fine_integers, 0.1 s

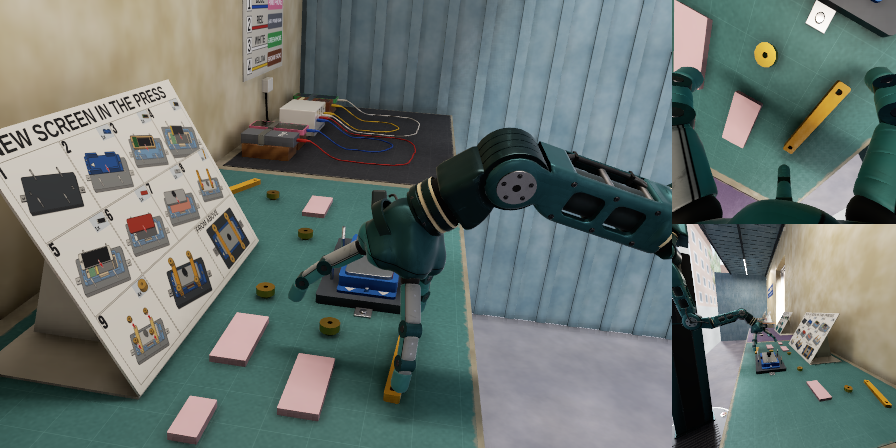R 211 435 47, 12 21 -97, -46 -85 -24, 148, tips 0 -95 146, 82 47 146, -82 47 146. Base. Camera -340 639 408, 89 -25 -37, -25 -97 5
21076,43512,4700,-28138,7105,-914,14780,0,-9486,14621,8203,4736,14631,-8210,4740,14636,0,0,0

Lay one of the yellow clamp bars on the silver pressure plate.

21066,43744,3891,-28129,7136,-887,14780,0,-9441,14584,8173,4652,14686,-8133,4687,14694,-2,0,1
